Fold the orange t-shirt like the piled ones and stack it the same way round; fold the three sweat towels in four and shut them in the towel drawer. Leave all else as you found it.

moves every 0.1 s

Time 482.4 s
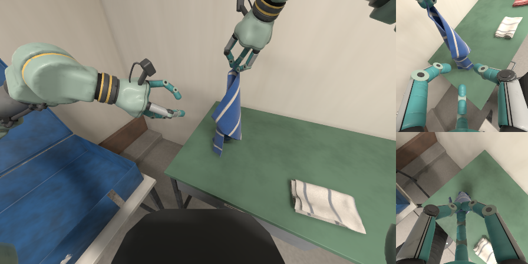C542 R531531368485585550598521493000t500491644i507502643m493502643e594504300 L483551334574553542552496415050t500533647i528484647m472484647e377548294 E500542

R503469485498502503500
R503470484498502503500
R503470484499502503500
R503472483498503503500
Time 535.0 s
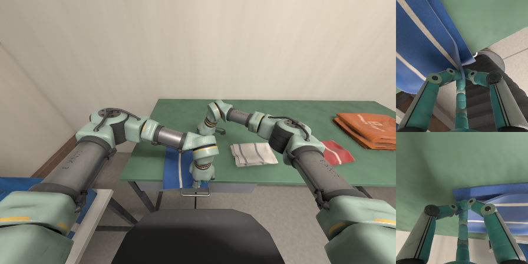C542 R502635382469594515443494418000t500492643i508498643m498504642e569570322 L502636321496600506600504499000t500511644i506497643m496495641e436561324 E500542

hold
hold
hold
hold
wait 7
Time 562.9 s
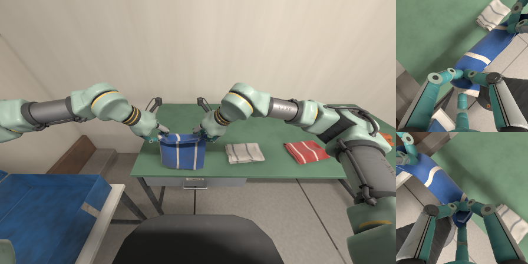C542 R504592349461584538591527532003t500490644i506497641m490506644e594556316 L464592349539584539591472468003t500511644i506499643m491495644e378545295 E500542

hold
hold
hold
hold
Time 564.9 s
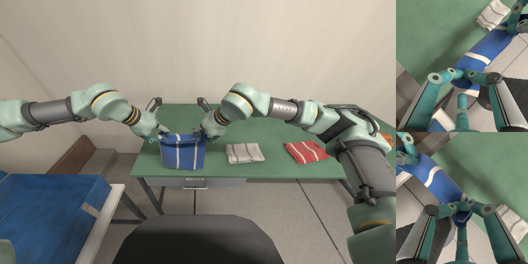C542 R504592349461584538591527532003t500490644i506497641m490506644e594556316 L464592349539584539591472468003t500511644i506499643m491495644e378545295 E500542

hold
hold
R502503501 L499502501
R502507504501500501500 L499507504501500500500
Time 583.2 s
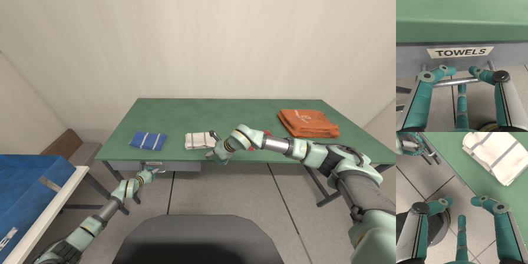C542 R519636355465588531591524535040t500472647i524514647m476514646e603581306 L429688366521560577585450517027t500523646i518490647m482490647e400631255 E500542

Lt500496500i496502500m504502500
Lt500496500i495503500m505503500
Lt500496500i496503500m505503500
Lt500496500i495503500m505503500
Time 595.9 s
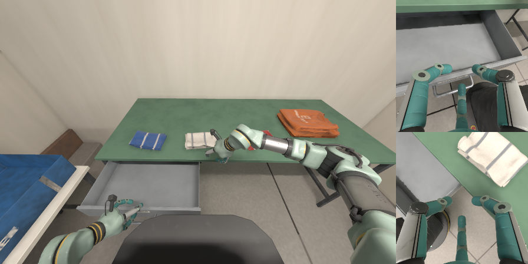C542 R520636359464587535592525532044t500470647i526515647m474515647e603583307 L432655303531568566588452508045t500530647i526485647m474485646e394620197 E500542

R503500518504505503500 L519478547499515506500
R504501519504506503500 L521476550499515506500
R503501520503506503500 L523475553500515506500
R504501521503506503500 L524476555500516505500
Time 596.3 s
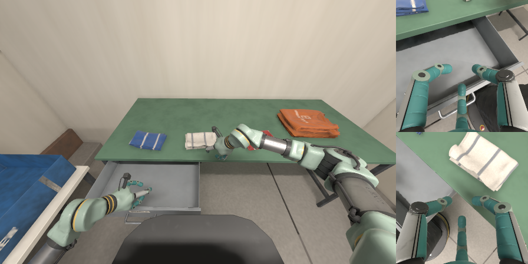C542 R521636366464584541592527527045t500470647i526515647m473515647e602584306 L439648319537571559591458493045t500530647i526485647m474485646e385622224 E500542

R503500522503505503500 L524478556499516505500e498497589
R503500523504505503500 L525480556499516505500
R503501523504505503500 L526481556499515506500
R504501522504505503500 L527485555500515506500
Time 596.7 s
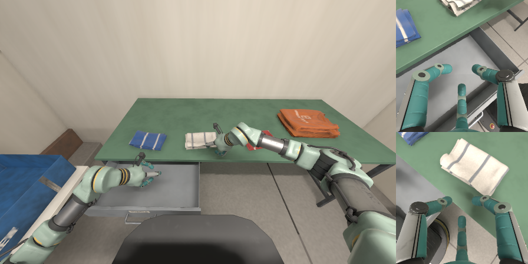C542 R521637373464581546593529523045t500470647i526515647m473515647e601586306 L447643337543574551590463478045t500530647i526485647m474485646e385620251 E500542

R504501522504505503500 L527488553500514505500
R504501523503505502500 L528492552500510503500e528494562
R503501524503504502500 L530495551e535499554
R503502525503503502500 L532498552501501500500e539500550
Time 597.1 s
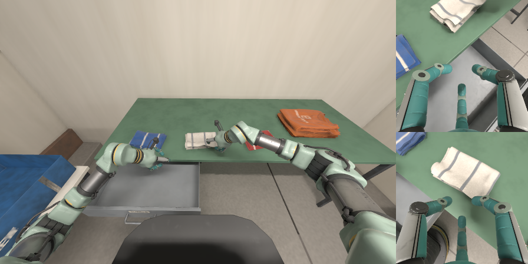C542 R522638381464579550593531519045t500470647i526515647m473515647e598588307 L456640355546577545588467467045t500530647i526485647m474485646e392618272 E500542

R504502526503503502500 L535499553501498500500e537493550
R504503527503503502500 L537500555e535486550
R503503527503503502500 L538500556502497500500e537483550
R504504528503503501500 L538501555e539480547
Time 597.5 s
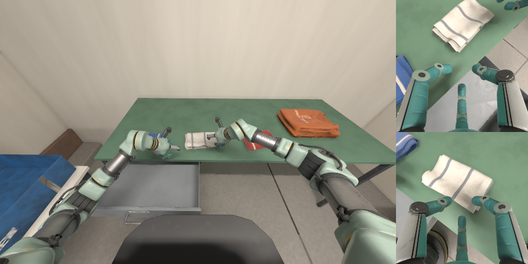C542 R523639390464576554593533516045t500470647i526515647m473515647e594589308 L467641373545576547589467468045t500530647i526485647m474485646e404614288 E500542

R503504528503502501500 L538502554502497499500e543480544
R503504527503502501500 L537502551e544477542
R503504526503503502500 L535503549501497499500e545477538
R503505524503503502500 L531503544
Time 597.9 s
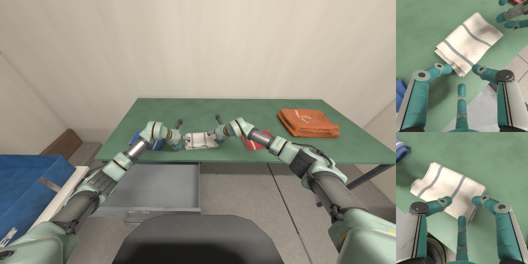C542 R524641400464574557593533515045t500470647i526515647m473515647e588590310 L480642391544575548589467470045t500530647i526485647m474485646e417608302 E500542

R502505523503503502500 L528503540501497499500
R501505520503503501500 L523503533
R500506518503503501500 L518504527502497499500
R500508515 L512506520502496499500
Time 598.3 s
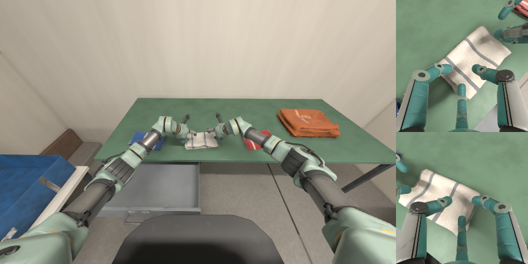C542 R525643407465572560593535513045t500470647i526515647m473515647e583591312 L488643403544575550590466472045t500530647i526485647m474485646e430602310 E500542

R498509514 L508509516502495499500
R497511512 L506511513502494499500e521493507
R496512510 L505512510502494499500
R496512508 L504512507502493499500
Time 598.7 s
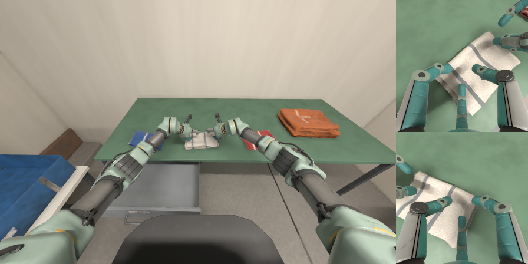C542 R524647412465571561593535513045t500470647i526515647m473515647e576592314 L490647409542573554591466476045t500530647i526485647m474485646e437600312 E500542

R497512505 L503512504502494499500
R498510502 L501511502
R499508499 L500509500
R499506498 L500507499
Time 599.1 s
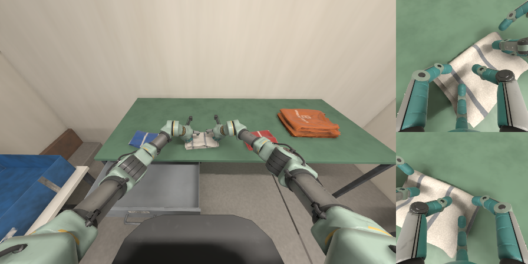C542 R524651414465571561593535513045t500470647i526515647m473515647e571593314 L491651410540572557592465481045t500530647i526485647m474485646e440601311 E500542

R499505498 L500505498500499500500
R500504498 L499504498
R500503498 L499503497
hold
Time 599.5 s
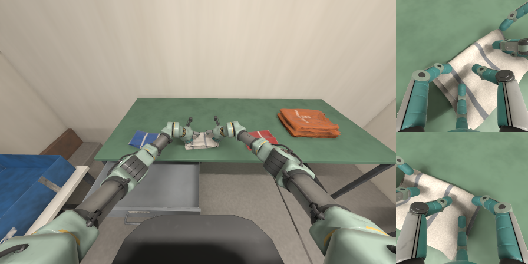C542 R524653414465571561593535512044t500470647i526515647m474515646e570594314 L491654411539572557592465481045t500530647i526485647m474485646e441602311 E500542

R499500497
Lm498500501
L500499498
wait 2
R500500497 L500499498m497499500
R500500496m498500501 L500500497
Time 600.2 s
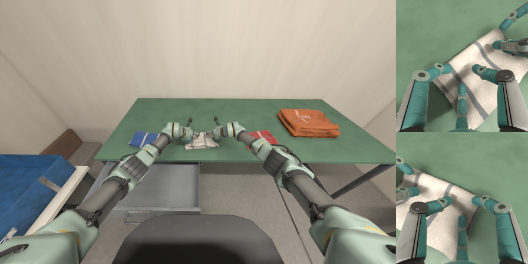C542 R524654414465571561593535512044t500470647i526515647m475515646e570594314 L491654411539572557592465481044t500530647i526485647m475485646e442602311 E500542

R500500494 L500500494
R499499490 L500500491m496499501
R499499486m497501501 L500499487
R500499482m496501501 L499499484
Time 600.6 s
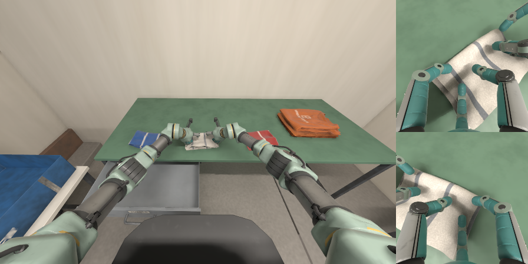C542 R523654412465571561593535512043t500470647i526515647m476514646e572595313 L491654408539572557592465481044t500530647i526485647m475485646e440603310 E500542

R500499479m495502501 L499499482m495498501
R500499479 L499499482
R500499481 L499500483e488506494
R500499484m494502501 L500500486m495498502e489503496
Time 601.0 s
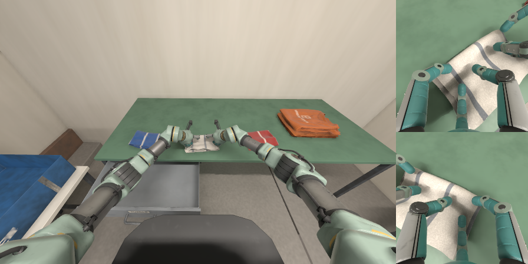C542 R523654406465571561593535513043t500470647i526515647m475515646e579597311 L491654403539572557592465481045t500530647i526485647m474485646e435607308 E500542

R500499488 L499500490e493500499
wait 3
Rm494502501
hold
R499499496 L499500496
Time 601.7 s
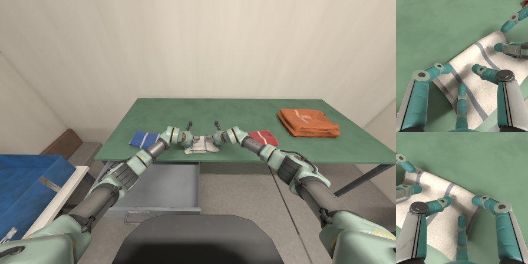C542 R524654404465571561593535512044t500470647i526515647m474515646e581598309 L491654402539572557592465481045t500530647i526485647m474485647e432607307 E500542

R499499492500499501500 L499500493500501500500m495499500
R499500488 L499500488
R500500484500498500500m495502502 L500500485500502500500
R500500480500498500500 L500500482
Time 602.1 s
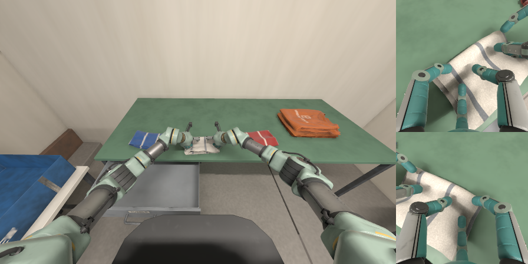C542 R523654402464571561593535514044t500470647i526515647m473515647e583598308 L491654399540572557592465480045t500530647i526485647m474485646e430608306 E500542

R500500478500498500500 L500500480m495498501
R500500476500498500500 L499500479500501500500
R500500475500498500500 L500500478500502500500
R500500474500498500500m495502501 L499500477
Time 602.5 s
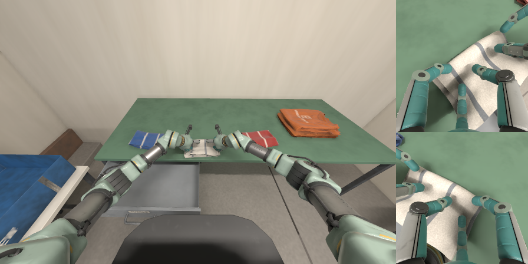C542 R523654395463571560592535516044t500470647i526515647m474515647e589600305 L491654394540572556591465479045t500530647i526485647m474485646e426611303 E500542

R499500474500498500500 L499500477500502500500
R499500475500498500500m495502500 L499500477
R499500475500498500500 L500500478500502500500m495497502
R500500477m494502500 L500500480
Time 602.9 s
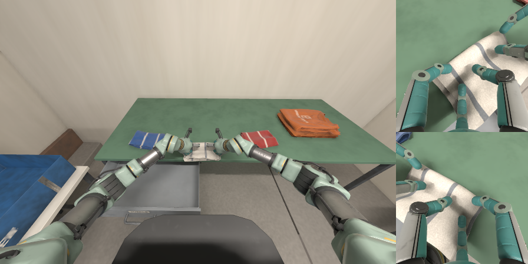C542 R523654387462571559592535518044t500470647i526515647m474515647e594601301 L491654387541572556591465477045t500530647i526485647m473485647e421613300 E500542

R500500479500498500500 L499500482
R500500482500498500500 L499500484500501500500
R500500485 L499500486500502500500
R500500489500498500500 L499500490m495498501
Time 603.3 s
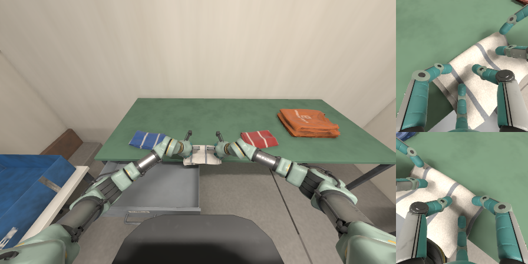C542 R523654381460571559592535520044t500470647i526515647m473515646e597602299 L491654382542572555591466476045t500530647i526485647m473484647e418614297 E500542

R500500493
Rm495503502 L500501496
Lm496499500
hold
hold
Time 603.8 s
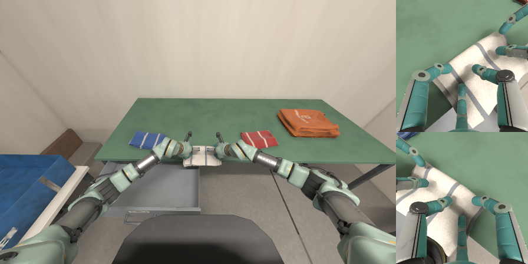C542 R523654380460570558591535521044t500470647i526515647m474516647e598602298 L491654381543572555590466475045t500530647i526485647m474485646e418614297 E500542

hold
R501495498500499500500t500496500i503502500m491504501 L499495498500501499500t500504500i504498500m492496501
R501489498500498500500t500495500i505503500m489505501 L499489498500502499500t500505500i504497500m490495501
R502483499500497501500m489505501 L498483499501503499500i504498500m490495501
R502480499501497501500t500498500m491505500 L497480499i502499500m492495500
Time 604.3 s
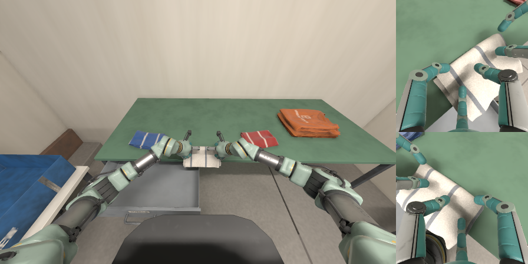C542 R523651380458570557591536523057t500465647i531518647m465519647e599601298 L491651380545571554590465473057t500535647i530483647m466481647e416613297 E500542

R502481499501497501500 L497481499501503499500
R502484498501497501500t500495500i504502500m497503499 L496484499501503499500t500505500i504498500
R505489497502496501500t500487500i511506500m495504499 L495490496502504499500t500513500i511494500m494496500
R508494494502494502500i510506500m496503500 L491494493503505498500i510494500m495497500
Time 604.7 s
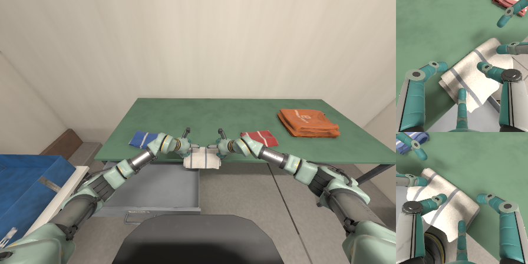C542 R525647379455569557589536527073t500456647i537521647m460523647e602598298 L490647380547570553588464469072t500544647i537479647m460478647e414611298 E500542

R513498489503493502500 L486498488503505497500m497498500e485505487
R517500484503493502500 L481499484503506497500m499499500
R520500480503493503500 L478500480503506497500
R522500478503493503500 L476501478503506497500
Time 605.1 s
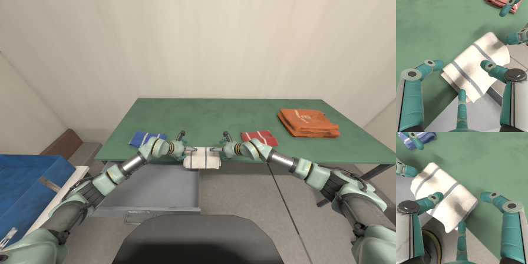C542 R530647375449566555586537535080t500452647i541524647m458524647e608597293 L484647375553567552585463462080t500548647i541476647m458476647e407612293 E500542

R522501477503492503500 L476501478503505497500
R521501478502492502500 L477501478503505496500
R517502481502492502500 L481502481503505496500
R512502485502493503500t500496500i504502500m497502500 L486502485503506497500t500504500i504498500m496498500
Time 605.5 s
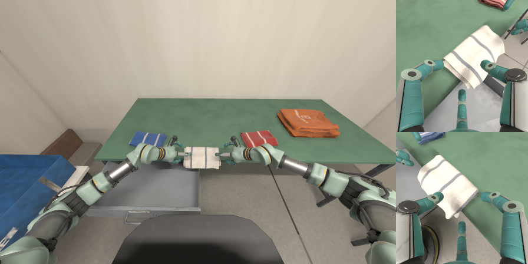C542 R536648368442563552581539543080t500452647i542524647m458524647e616595287 L477648369558563551581461456080t500548647i541476647m458476647e398613285 E500542

R507505490503494503500t500490500i509505500m492505500 L492504490503505497500t500510500i509495500m491495500
R503507493503495503500 L496507493503504497500
R500511495503496503500 L499512495502503497500
R499514496502497503500 L500515496502503497500
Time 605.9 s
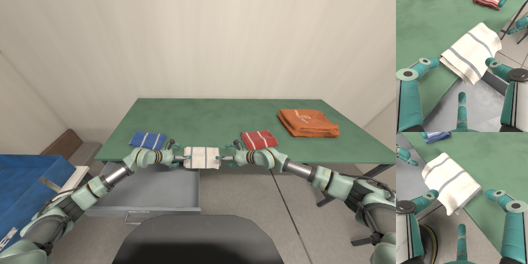C542 R537650366437559550577540549099t500442647i550529647m451529647e618594285 L476650367563560550577460451099t500558647i549472647m450472647e395614282 E500542

R499518496502498503500 L501518496502503497500
R498520496502497503500 L501520496502503497500
R498520497503497503500 L501521496502503497500
R498519497503497503500 L501519497502503497500
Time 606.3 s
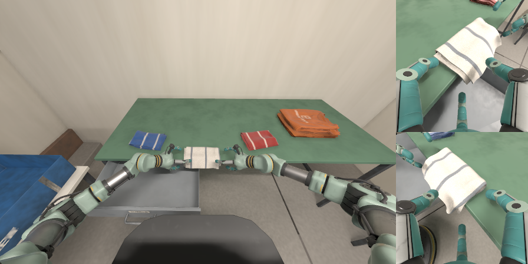C542 R537657365434556549574542553099t500442647i550529647m450529647e617597284 L476657366566556549574458448100t500558647i550471647m450471647e396616280 E500542

R498516497502497503500 L501517497502503497500
R499513497502497502500 L501513498502503497500
R499508498502498502500 L501508498502502498500
hold
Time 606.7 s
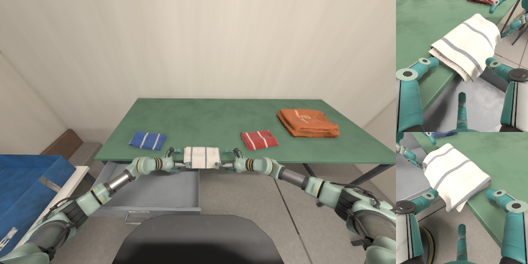C542 R537662365431553549572542556099t500442647i550529647m450529647e614602282 L477662365569553548571457444100t500558647i550471647m450471647e397618279 E500542

hold
hold
hold
hold
R497499501503498498500t500496500i503502500m496502500 L502500501504503502500t500504500i503498500m497498500
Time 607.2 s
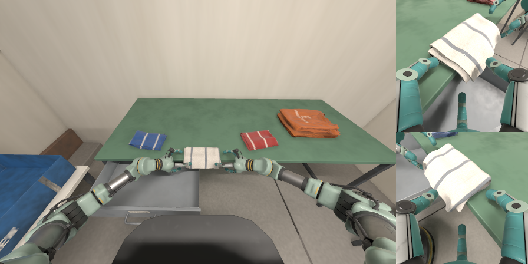C542 R537662365431553549571542556100t500442647i550529647m450529647e614603282 L477662365570553548571458444100t500558647i550471647m450471647e397618279 E500542

R494501503507495496500 L505501503508505504500
R491502506510493495500 L508502506511507505500i503498500
R489503507512492494500 L510502507512508505500
R488502506512492494500 L511502507512508505500
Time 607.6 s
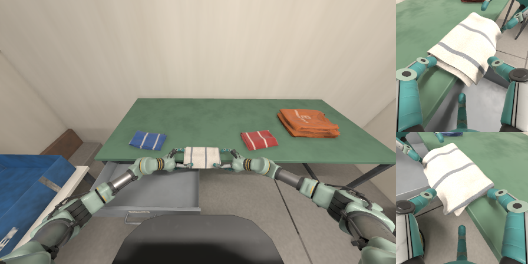C542 R534663367430551549569532565107t500438647i553531647m447531647e611606283 L479663368571551549568468434107t500562647i553469647m447470647e399618280 E500542

R488502506512493494500 L513501506511507505500
R486500504509495496500 L514500504508505504500
R486499503 L516499503
R484498502 L517498502
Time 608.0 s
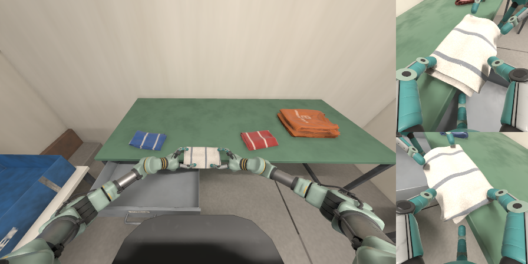C542 R530664369429550550566522572107t500438647i553531647m447531647e608608284 L484663369571550549566477428107t500562647i553469647m447470647e403619283 E500542

R482497502 L519498501
R482497501 L519498500
R482497501 L519498500
R485498500 L516498500
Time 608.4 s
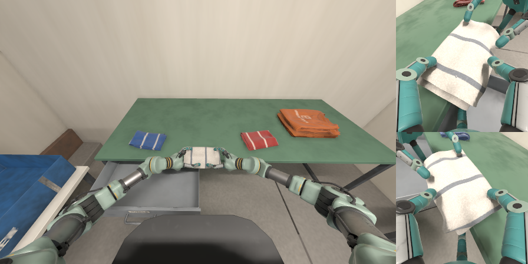C542 R524663370429550550566522572107t500438647i553531647m447531647e605608287 L490663370571550549566477428107t500562647i553469647m447470647e407620284 E500542

R488498500 L514498500
hold
R496498499 L504498499
hold
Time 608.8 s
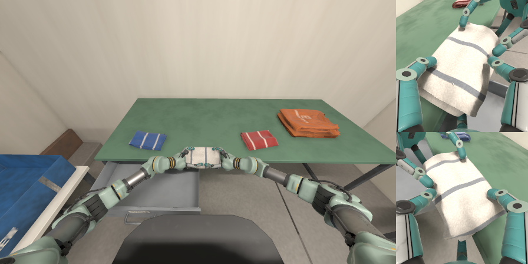C542 R522663370429550550566522572107t500438647i553531647m447531647e604608288 L493663370571550549566477428107t500562647i553469647m447470647e409620285 E500542

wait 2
R499498498
Rt500507500i497498500m503499500 Lt500493500i497502500m503502500
R499497498499500500500t500508500i496498500m503498500 Li496502500m504502500
R500496498498501501500t500506500i496498500m503498500 L499497498499499499500i496502500
R500496497t500501500i496498500m503498500 L498496498498499499500t500499500i496502500m504502500
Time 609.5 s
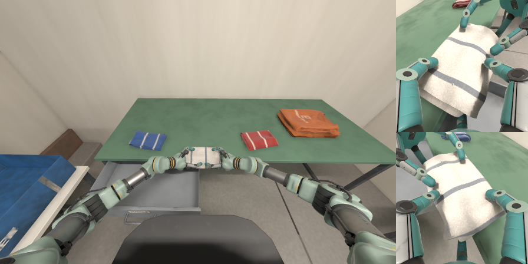C542 R522663370429550550566523571098t500445647i550529647m449529647e604607289 L493663370571550549566477428098t500555647i550471647m450471647e409620285 E500542

R500496497498502501500i496498500m504498500e502496503 L498495497498498499500i496502500m504502500
R500495497498502501500t500500499i497498500e501495504 L498495497498498499500t500499500i497502500
R500495498498502502500t500505500i495497500m507496500e501496503 L498495498498498498500t500494500i495503500m506503500
R500495498498501502500t500510500i490494500m510494500e500497502 L498496498498499498500t500490500i490506500m510506500
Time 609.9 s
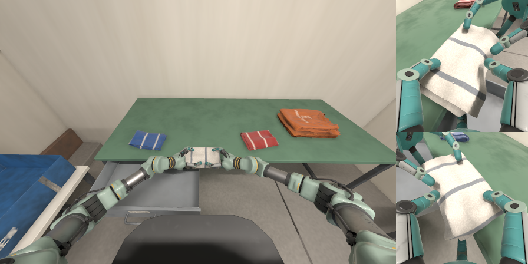C542 R522662369429550550567526569090t500447646i545526647m454527647e605606289 L492662370571550550567474430090t500553647i546473647m454473647e408620285 E500542

R500496498498501501500t500510500i490494500m510494500e500499502 L498497499497499499500t500491500i490506500m510506500
R500496499498501501500t500501500i499499500m501499500e499499502 L498497499497499499500t500498500i499501500m501501500
R500497499497502501500t500510498i488493497m513493497e499499502 L498497499498498499500t500490499i488507498m512507498
R500497499t500503500i497498500m503498500 L499497499498498499500t500497500i497502500m503502500
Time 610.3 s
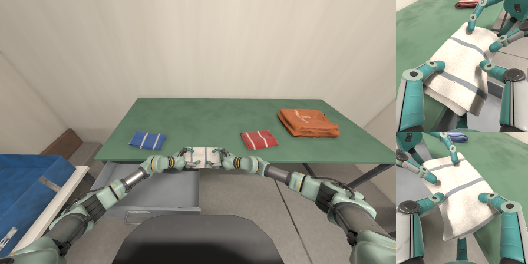C542 R522662369429550550568529568070t500456646i537521646m463521646e606605290 L492661370571550549567471432071t500544647i537479646m463479647e408620285 E500542

R500497499497502501500t500504500m502499500 L499497499498498499500t500497500i497502500m503502500
R500497499t500500501 L499497499498498499500i502499500m498499500
R501497499498501501500 L499497499497499499500t500499500i502499500m499499500
R501497499498501501500 L499498499497499499500i501499500
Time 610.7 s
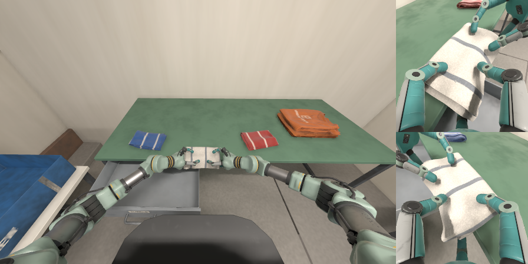C542 R522661369429551549569531566064t500459647i534520647m465520646e606605290 L492661370571551549569468434065t500541647i534480646m465480646e408620285 E500542

R501497498497502501500t500504500i496498500m504498500 L499497499497499499500t500496500i497502500m504502500
R500497498497502501500t500512500i490494500m510494500 L498498499498498499500t500488500i490506500m510506500
R500497498498502501500t500509500i493496500m507496500 L498497499498498499500t500488500i490506500m510506500
R501497498498502501500t500509498i488493497m511494497 L498498499498498499500t500491498i489506497m511506497
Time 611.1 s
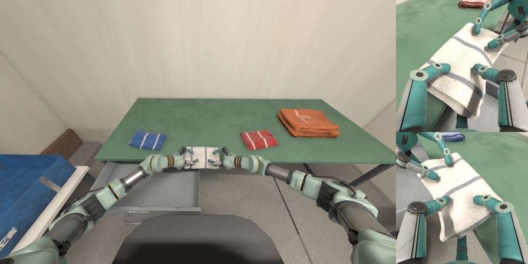C542 R523661369430551549569534563047t500469647i527516647m472516647e606604290 L491661370570552549569466437047t500531647i527484646m473484647e408620285 E500542

R501497498498502501500t500503500i497498500m502499500 L498498499498498499500t500497500i498501500m502501500
R501498499497501501500t500508498i490494497m510495497 L498498498497498499500t500492498i491505497m509505497
R501498498497501501500t500518493i479488489m521488490 L498498498t500486495i485509493m516509493
R502498499t500503499i496498499m504498499 L497498498497499499500t500486494i483510492m517510492
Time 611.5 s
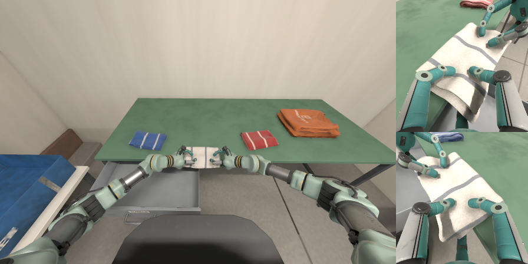C542 R524661369430552549570537561021t500480644i515508643m484510643e606604290 L490661370570552549570463439024t500521644i517490643m483490643e407620285 E500542

R502497498498502500500t500492503i510506504m491505504 L497498499498499499500t500493498i493504498m508505497
R503498498498502500500t500489504i514509506m488508506 L496498499498498499500t500499501i499499502m502500501
R502497498498502501500t500499502i503503503m498501503 L497498498498498499500t500497500i496500500m505502499
R501497498498502501500t500504501i497499501m504498501 L498498498497498499500t500486494i483508491m517510490
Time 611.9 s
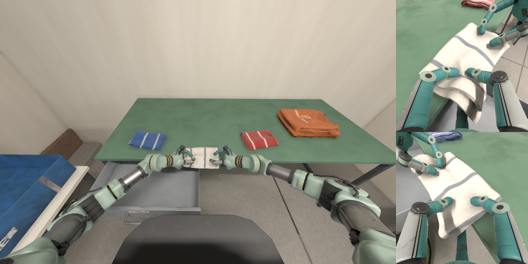C542 R524661369431553549571539559040t500472647i524514647m475514647e607603290 L490661370570553549571461441018t500517644i514493643m485492643e407620284 E500542

R501497498498501501500t500506500i494497499m506497499 L498498498t500480489i476512484m525514483
R501497498498501500500t500507497i491495496m510495496 L498498499498499500500t500484492i480510487m521512487
R501497498498501500500t500518492i477487487m523487487 L498498498498499500500t500490495i485505492m516509491
R501497498498501500500t500524487i471483480m530483480 L498497498498499500500t500494498i490502496m511506495
